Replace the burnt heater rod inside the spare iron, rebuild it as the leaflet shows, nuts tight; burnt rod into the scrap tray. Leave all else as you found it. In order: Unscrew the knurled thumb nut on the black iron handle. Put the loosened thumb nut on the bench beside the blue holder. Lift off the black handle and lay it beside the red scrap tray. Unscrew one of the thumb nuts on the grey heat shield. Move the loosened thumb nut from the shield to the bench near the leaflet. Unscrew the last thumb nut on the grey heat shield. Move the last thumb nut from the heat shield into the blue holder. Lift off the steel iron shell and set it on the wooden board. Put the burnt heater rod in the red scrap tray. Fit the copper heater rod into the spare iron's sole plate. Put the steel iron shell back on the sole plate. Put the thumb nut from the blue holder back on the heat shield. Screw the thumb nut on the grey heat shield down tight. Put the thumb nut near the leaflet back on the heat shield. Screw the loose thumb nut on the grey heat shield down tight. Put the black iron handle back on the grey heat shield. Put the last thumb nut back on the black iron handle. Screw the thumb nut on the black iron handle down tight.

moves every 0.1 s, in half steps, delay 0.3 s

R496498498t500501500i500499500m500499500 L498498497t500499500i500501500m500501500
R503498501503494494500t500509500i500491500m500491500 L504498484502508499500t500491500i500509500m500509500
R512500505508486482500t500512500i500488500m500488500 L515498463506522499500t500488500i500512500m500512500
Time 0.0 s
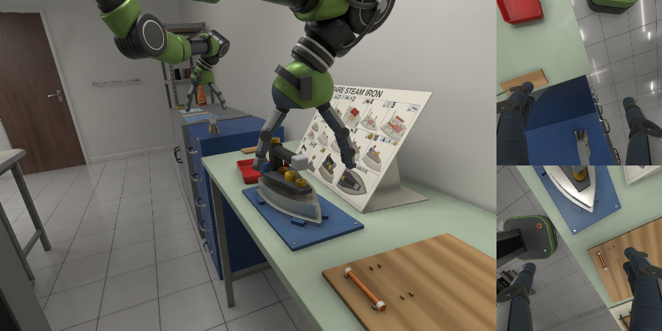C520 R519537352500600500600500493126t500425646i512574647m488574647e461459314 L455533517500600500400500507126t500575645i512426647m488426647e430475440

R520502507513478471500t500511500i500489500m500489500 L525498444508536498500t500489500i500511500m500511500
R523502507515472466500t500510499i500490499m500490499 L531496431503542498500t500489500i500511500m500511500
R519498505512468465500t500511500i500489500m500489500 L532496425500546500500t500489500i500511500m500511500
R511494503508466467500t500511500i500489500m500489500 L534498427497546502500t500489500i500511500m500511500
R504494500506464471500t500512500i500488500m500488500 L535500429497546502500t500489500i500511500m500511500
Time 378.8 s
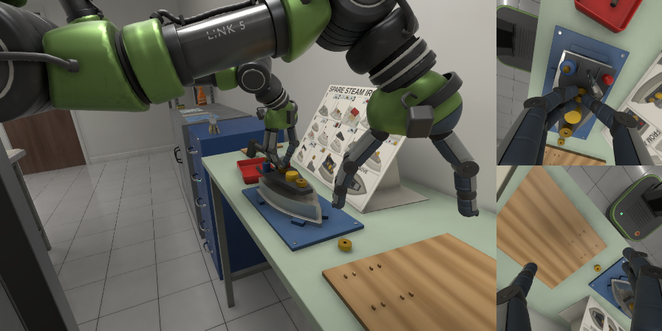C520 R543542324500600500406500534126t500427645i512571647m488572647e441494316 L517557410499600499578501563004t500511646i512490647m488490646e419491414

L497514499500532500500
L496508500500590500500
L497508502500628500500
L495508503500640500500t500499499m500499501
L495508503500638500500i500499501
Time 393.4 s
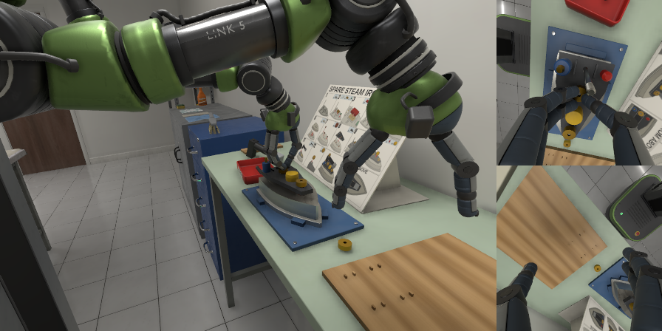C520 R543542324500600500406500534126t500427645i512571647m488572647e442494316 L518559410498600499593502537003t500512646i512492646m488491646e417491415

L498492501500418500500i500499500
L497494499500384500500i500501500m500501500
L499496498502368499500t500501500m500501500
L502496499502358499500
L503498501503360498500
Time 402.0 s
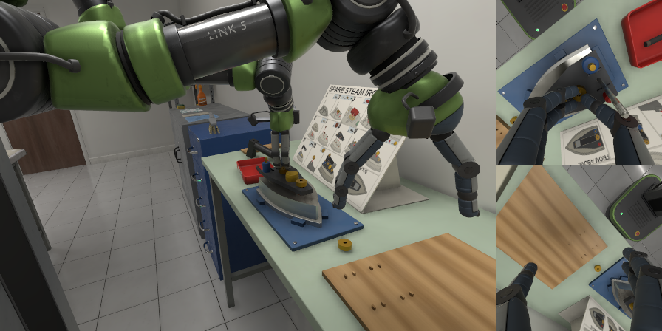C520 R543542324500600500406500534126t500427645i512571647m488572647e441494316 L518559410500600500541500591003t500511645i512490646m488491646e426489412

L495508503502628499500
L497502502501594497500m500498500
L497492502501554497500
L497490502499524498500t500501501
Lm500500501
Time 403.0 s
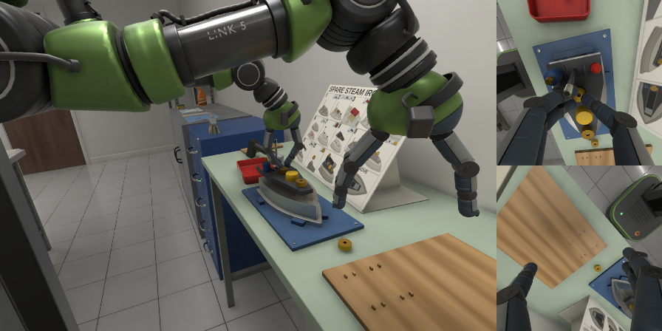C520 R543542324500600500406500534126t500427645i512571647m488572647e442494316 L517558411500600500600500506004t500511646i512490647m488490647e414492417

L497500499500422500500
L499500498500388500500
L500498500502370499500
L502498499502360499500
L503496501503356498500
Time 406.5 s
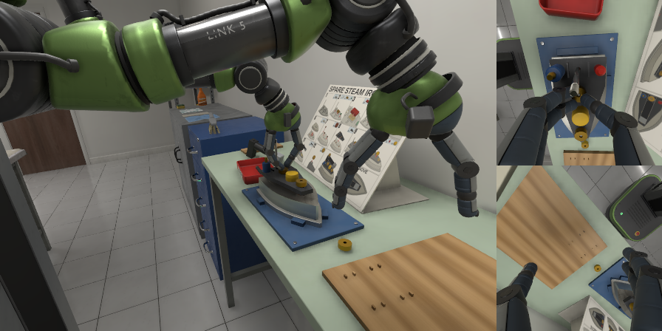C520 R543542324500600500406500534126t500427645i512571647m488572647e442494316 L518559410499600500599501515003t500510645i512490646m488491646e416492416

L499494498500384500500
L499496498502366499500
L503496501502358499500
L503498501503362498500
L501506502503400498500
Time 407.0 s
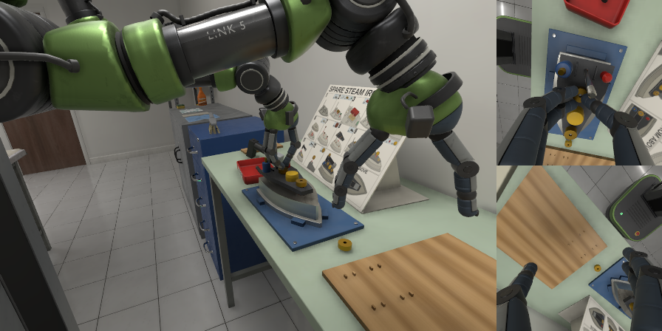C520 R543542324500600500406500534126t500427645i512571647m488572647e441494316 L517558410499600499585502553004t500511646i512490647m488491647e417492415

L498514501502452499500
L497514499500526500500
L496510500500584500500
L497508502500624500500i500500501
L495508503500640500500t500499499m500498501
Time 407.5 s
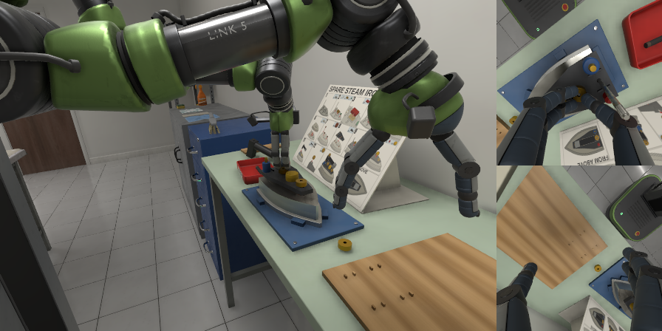C520 R543542324500600500406500534126t500427645i512571647m488572647e441494316 L518559410500600500529500596003t500511646i512490646m488491646e429488411

L496508505500640500500m500497501
L496508505502632499500t500498499
L498502504501602497500m500496501
L498492504500562496500m500496502
L499490505
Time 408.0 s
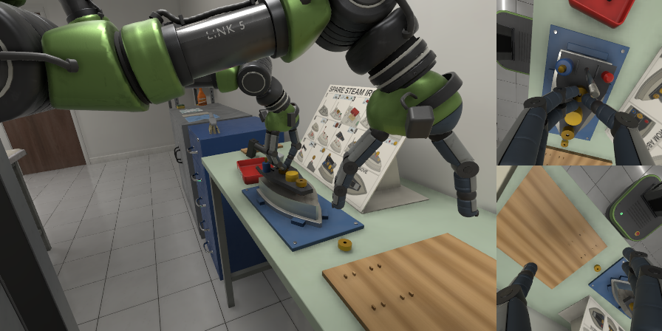C520 R543542324500600500406500534126t500427645i512571647m488572647e442494316 L517559410498600499591502541003t500512646i512491646m488492646e418491415

L498490504t500498499i500499501
Lt500499500m500501500
Lm500502499
Lt500501500i500501499
Lt500501500
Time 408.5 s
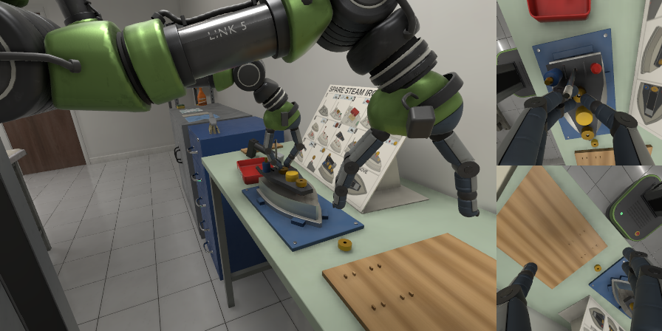C520 R543542324500600500406500534126t500427645i512571647m488572647e442494316 L517558411500600500600500506004t500510645i512490647m488489648e414492417

L500498500500492500500
L500498500500458500500
L498500501500422500500
L497500499500388500500
L499498498502370499500
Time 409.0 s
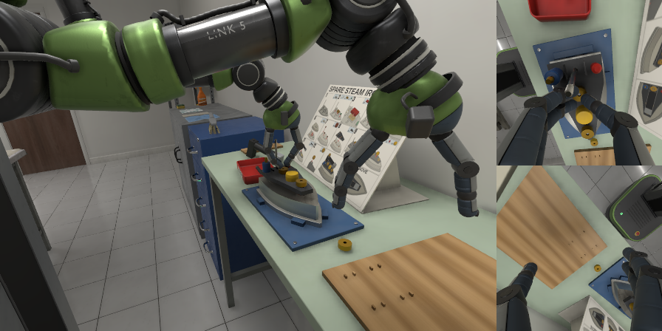C520 R543542324500600500406500534126t500427645i512571647m488572647e441494316 L517558410500600500600500508003t500511645i512491646m488490647e414492417

L502498499502360499500
L503496501503356498500
L501502502504386500500
L499512503
L498514501501504502500
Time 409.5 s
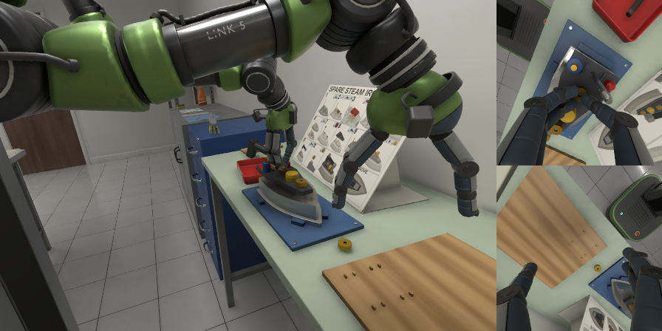C520 R543542324500600500406500534126t500427645i512571647m488572647e441494316 L517558410500600499562501579003t500511645i512491646m488490647e421490414

L496510500500570500500
L496510500498616501500t500500501
L494508501500638500500i500499501
L495508503500640500500m500499501
L495510503499634498500
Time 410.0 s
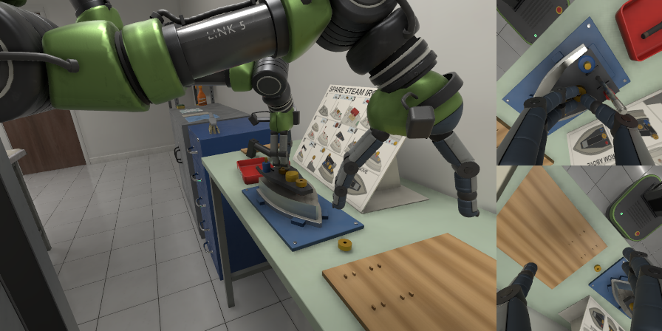C520 R543542324500600500406500534126t500427645i512571647m488572647e441494316 L518559410500600500556500583002t500511645i512491646m488491646e424489412

L497506502499614498500t500501501
L497498502501574497500
L497492502501524497500m500499500
L497492502499464498500
L497492499499418498500
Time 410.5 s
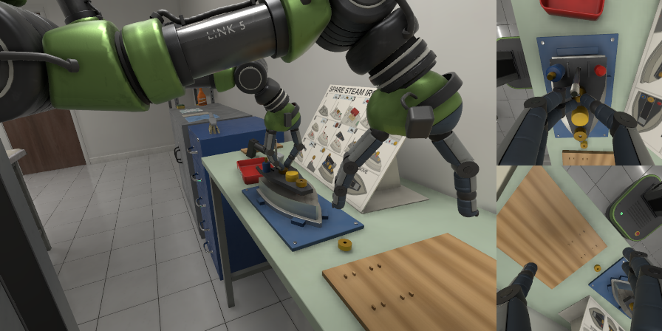C520 R543542324500600500406500534126t500427645i512571647m488572647e442494316 L518559410499600500599501516002t500510645i512490647m488491647e416492416

L499494498500386500500
L499496498502372499500
L503504501502400499500
L501512502502446499500
L500514500502518499500
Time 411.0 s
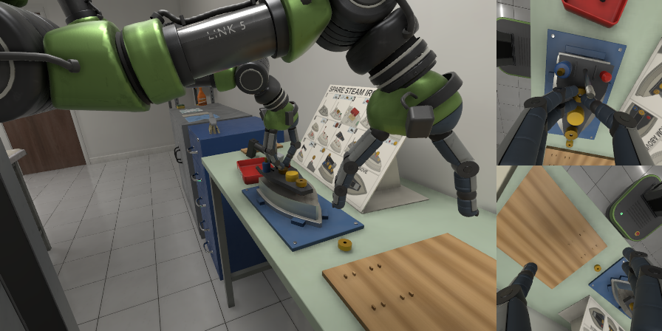C520 R543542324500600500406500534126t500427645i512571647m488572647e442494316 L517558410499600499586501551004t500511646i512490647m488490647e416492415

L497510499500580500500
L497510502500614500500t500499499
L496508505499626498500t500499499
L498504504501604497500
L498494504500566496500t500498499
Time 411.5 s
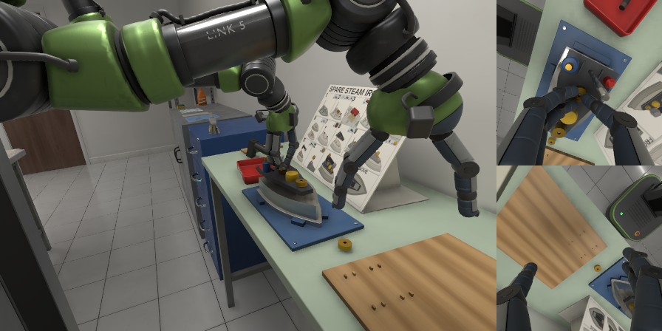C520 R543542324500600500406500534126t500427645i512571647m488572647e442494316 L517559410499600500586501550004t500512646i512490646m488491646e418491415

L499490503
L499490503t500498499
L498492501499504498500
hold
Lt500500501
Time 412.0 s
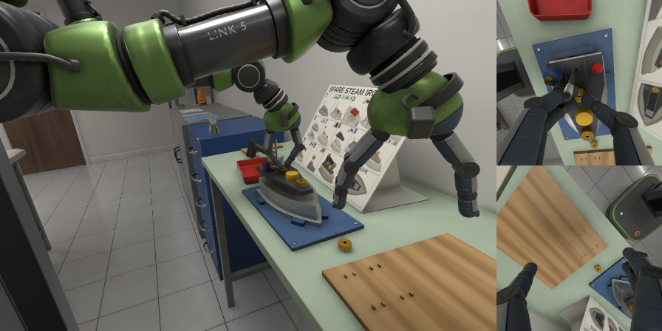C520 R543542324500600500406500534126t500427645i512571647m488572647e442494316 L517558410500600500600500507003t500511645i512490647m488490647e414492417

hold
hold
hold
L497498499500466500500t500504500i500497500m500496500
L497496499500434500500t500512500i500488500m500488500
L497496499500408500500t500515500i500486500m500486500
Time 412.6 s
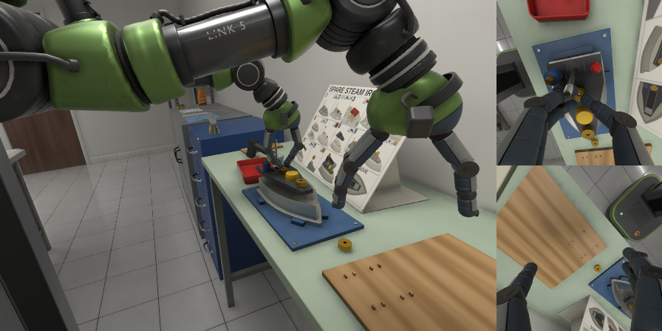C520 R543542324500600500406500534126t500427645i512571647m488572647e442494316 L517558410500600500600500506003t500510646i512490647m488490647e414492417

L499496498502398499500
L499498498502396499500
L500496500502400499500
L500498500502428499500
L500500500502460499500
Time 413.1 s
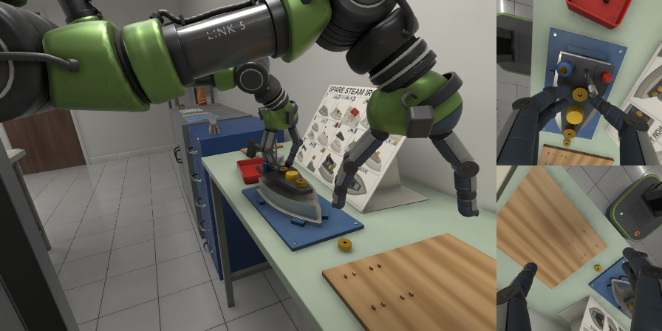C520 R543542324500600500406500534126t500427645i512571647m488572647e441494316 L517558410499600499585501553031t500525646i512477647m488477647e417492415

L499510503
L500518504
L499522505
L498520504
L498512501
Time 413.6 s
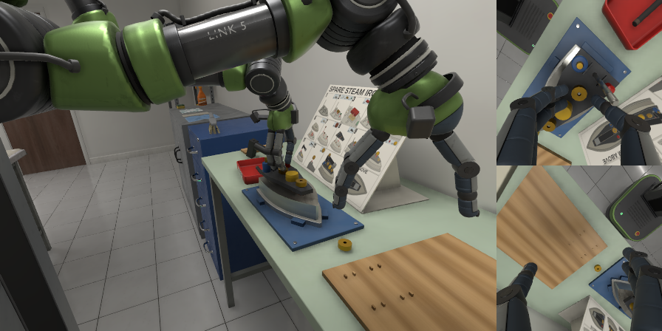C520 R543542324500600500406500534126t500427645i512571647m488572647e441494316 L517558410500600500558500582033t500526646i512476647m488476647e423490413

hold
hold
hold
Lt500495500i500506500m500504500
Lt500494500m500505500
Lt500494500i500506500m500505500
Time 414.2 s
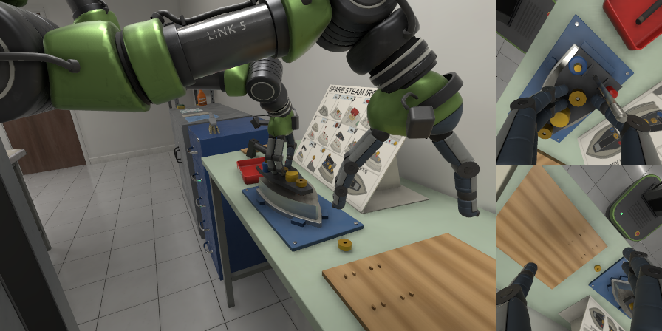C520 R543542324500600500406500534126t500427645i512571647m488572647e441494316 L518562411500600500558500582033t500526646i512476647m488476647e424489412

Lt500494499i500507499m500505500
Lt500494500i500506500m500505500
Lt500494500i500501500m500505500
Lt500500499m500502500
Lt500486494i500513495m500510496
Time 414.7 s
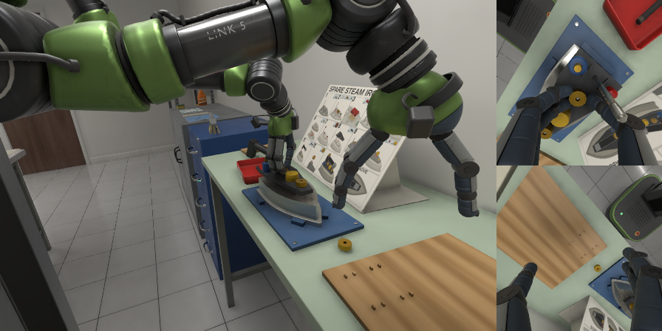C520 R543542324500600500406500534126t500427645i512571647m488572647e441494316 L518562411500600500558500582019t500518646i512483647m488482647e424489413

Lt500474486i500523490m500520491
Lt500474486i500523490m500521491
L497498499500502500500
L497498499500516500500
L497498499500530500500
L497498499500540500500t500474486i500523489m500521491
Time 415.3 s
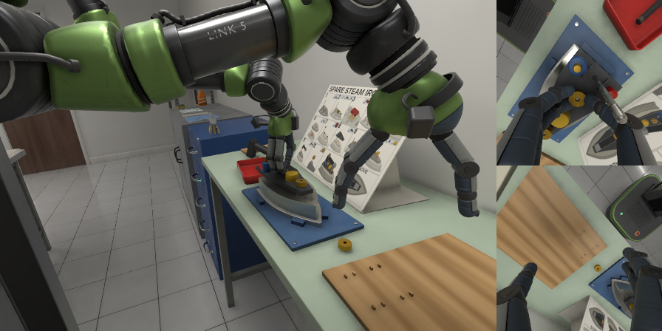C520 R543542324500600500406500534126t500427645i512571647m488572647e441494316 L518562411500600500558500582013t500515644i512485647m488485646e424489413

L497498499499546498500m500520491
L499498498499548498500t500472485i500524489m500522490
L499498498499548498500t500469482i500527487m500525488
L499498498502548499500t500467479i500530485m500527486
L499496498502548499500
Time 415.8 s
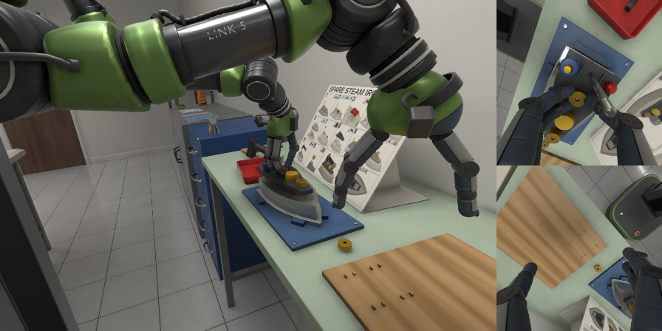C520 R543542324500600500406500534126t500427645i512571647m488572647e441494316 L518562411500600500575500566013t500515644i512485646m488485646e421490413

L497496499500548500500
L497496499499544498500
L497496499499532498500
hold
hold
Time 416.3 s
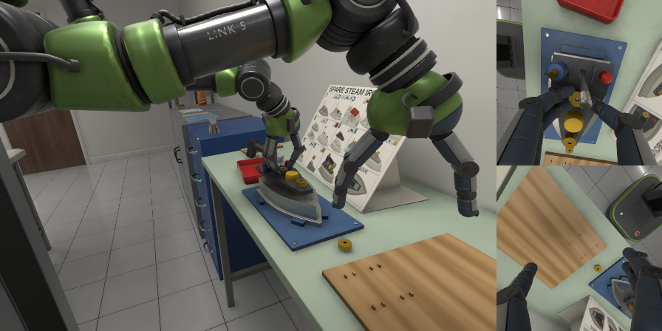C520 R543542324500600500406500534126t500427645i512571647m488572647e441494316 L518562411499600500593501538012t500515644i512485646m488485646e418491415

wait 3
Lt500479490i500519492m500517493
Lt500496499i500503499m500503499
Lt500501500i500499500m500499500
Lt500502500i500498500m500498500
Lt500503500i500497500m500497500
Lt500505500i500493500m500495500
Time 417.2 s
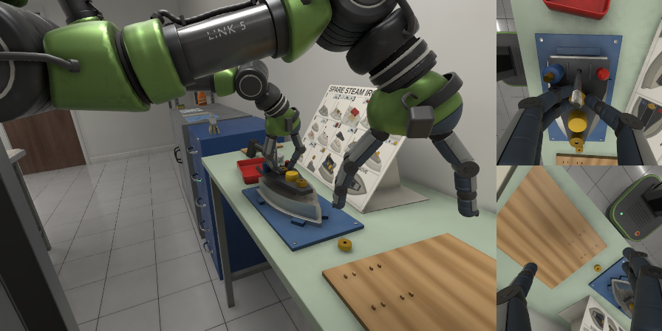C520 R543542324500600500406500534126t500427645i512571647m488572647e441494316 L518562410500600500596500528015t500516645i512484647m488484646e416492416

Lt500507500i500493499m500494500
L498500501t500504500
Lt500502500i500498500
Lm500499500
Li500501500
Li500501500
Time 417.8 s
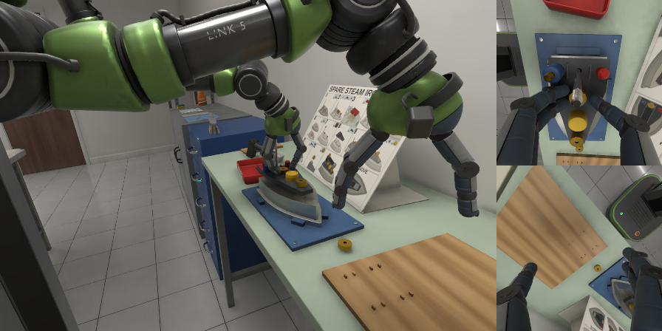C520 R543542324500600500406500534126t500427645i512571647m488572647e441494316 L518562410500600500596500527030t500524645i512476646m488477646e416492416

L497498499500486500500t500501501
L496498500500452500500
L496500500500416500500
L497500502500394500500
L499498503502398499500
L499496503502430499500
hold
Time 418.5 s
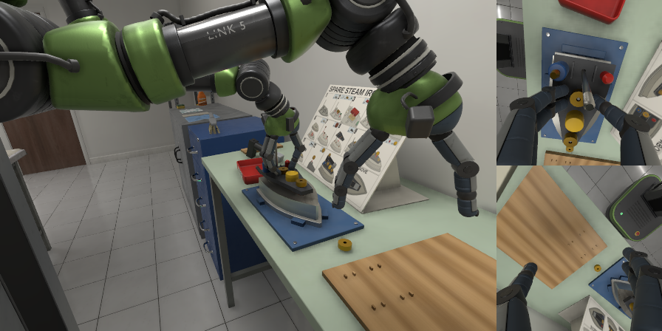C520 R543542324500600500406500534126t500427645i512571647m488572647e441494316 L517562410499600500588501547031t500525646i512476646m488476646e418491415

L498498501
hold
hold
Lt500497500i500502500m500502500
Lt500494500i500505500m500505500
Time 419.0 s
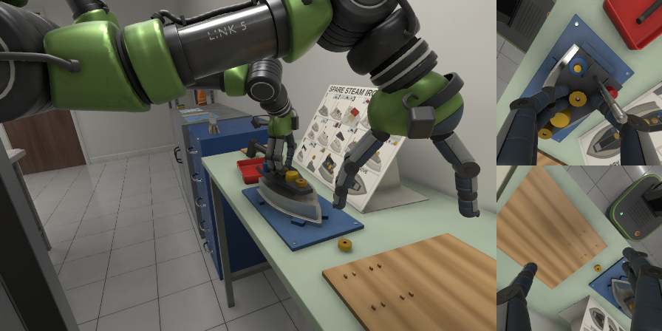C520 R543542324500600500406500534126t500427645i512571647m488572647e441494316 L518562411500600500558500582031t500525646i512476646m488476646e424489413

hold
Lt500494500i500505500m500505500
Lt500494500i500505500m500505500
Lt500494500i500505500
Lt500498499i500501500m500501500
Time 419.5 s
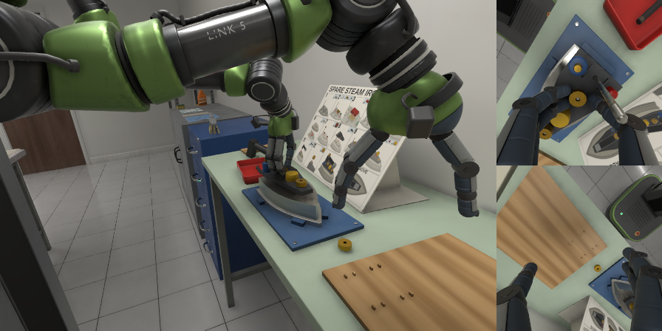C520 R543542324500600500406500534126t500427645i512571647m488572647e441494316 L518562411500600500558500582023t500520646i512480646m488480646e424489413

Lt500487495i500509497m500509497
Lt500474485i500519491m500520491
Lt500464476i500529485m500529485
Lt500465477m500528486
L497496499500512500500
L497496499502528499500t500467479
L497496499502540499500
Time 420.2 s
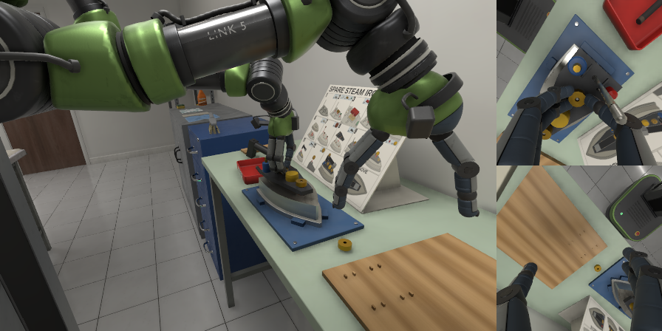C520 R543542324500600500406500534126t500427645i512571647m488572647e441494316 L518562411500600500558500582013t500515644i512484646m488484646e424489413

L497496499499546498500
L497496499499548498500
L499496498499548498500
L499496498501548497500
L499496498502548499500
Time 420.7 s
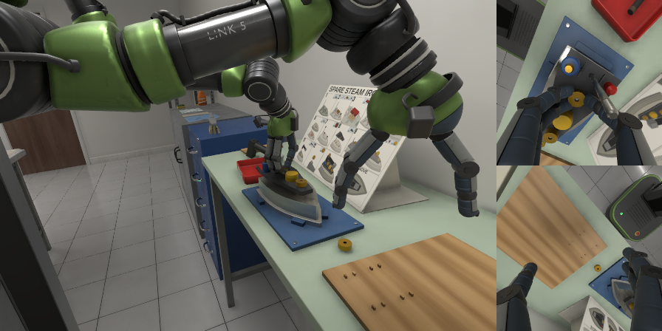C520 R543542324500600500406500534126t500427645i512571647m488572647e441494316 L518562411499600500571500570013t500514644i512484646m488484646e422490413

L499496498502550499500
L499496498499548498500
L497496499499536498500
L497496499499522498500
hold
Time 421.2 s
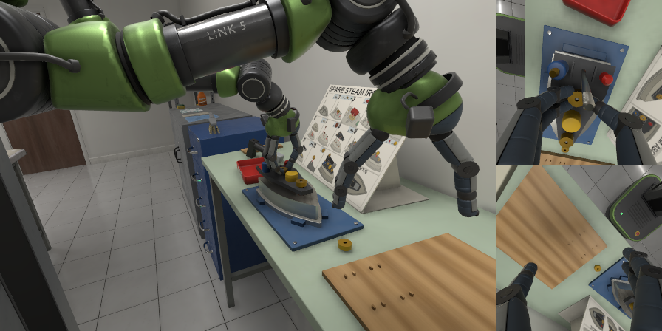C520 R543542324500600500406500534126t500427645i512571647m488572647e441494316 L518562411499600501590500543013t500514644i512484646m488484646e418491415

hold
hold
hold
Lt500479490i500518493m500517493
Lt500496499i500503499m500503499
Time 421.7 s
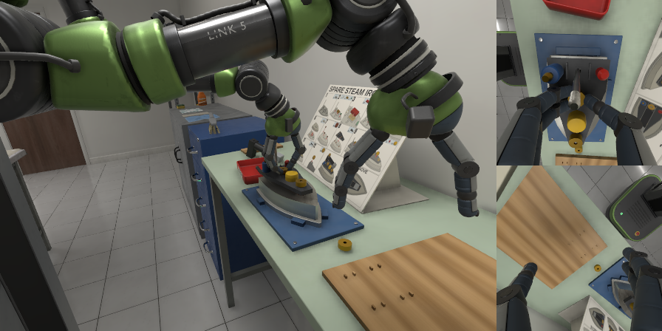C520 R543542324500600500406500534126t500427645i512571647m488572647e441494316 L518562411500600500596500528013t500514644i512484646m488484646e416492416

Lt500501500i500499500m500499500
Lt500502500i500498500m500498500
Lt500502499i500497500m500497500
Lt500505500i500495500m500495500
Lt500506500i500494500m500494500
Lt500506500i500497500m500496500
Lt500503500
hold
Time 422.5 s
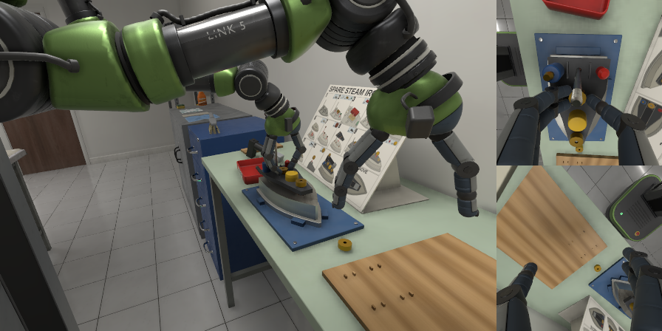C520 R543542324500600500406500534126t500427645i512571647m488572647e441494316 L518562410500600500596500527024t500520645i512479646m488479646e416492416

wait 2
L497498499500486500500
L496498500500452500500
L497498502500416500500
L497498502500394500500
L499498503502398499500
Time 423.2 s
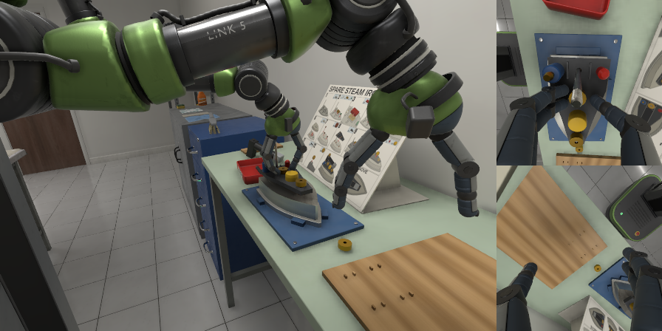C520 R543542324500600500406500534126t500427645i512571647m488572647e441494316 L518562410500600500596500529031t500524645i512476646m488477646e416492416

L501498502502430499500
hold
hold
hold
hold
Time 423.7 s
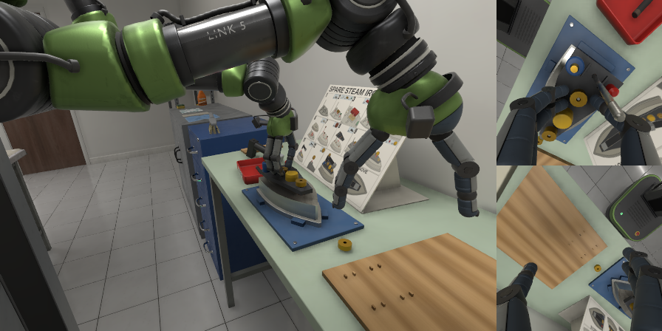C520 R543542324500600500406500534126t500427645i512571647m488572647e441494316 L518562411500600500562500579031t500524645i512476646m488477646e423490413

Lt500499500i500502500m500502500
Lt500496500i500505500m500504500
hold
Li500505500m500504500
Lt500496500i500505500m500504500
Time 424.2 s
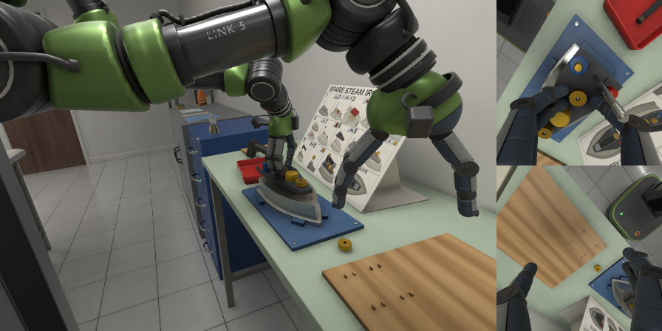C520 R543542324500600500406500534126t500427645i512571647m488572647e441494316 L518562411500600500558500582029t500524645i512477646m488477646e424489413

Li500505500m500504500
Lt500496501i500499500m500504501
Lt500501500i500499499m500504500
Lt500490496i500510496m500507497
Lt500478489i500520492m500516492
Lt500474487i500522492m500520491
L497498502500510500500m500518492
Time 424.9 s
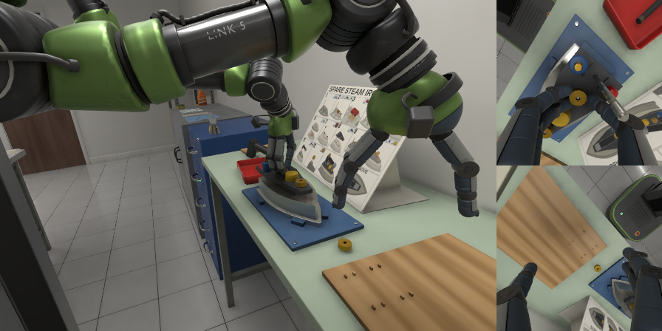C520 R543542324500600500406500534126t500427645i512571647m488572647e441494316 L518562411500600500558500582020t500519646i512481647m488483647e424489413

L496496500500524500500t500475487i500522491m500518492
L496496500500534500500t500472485i500526489m500520491
L496496500500540500500t500469482i500529486m500522489
L497498502502540499500t500469481i500531485
L495498503501540497500i500532484
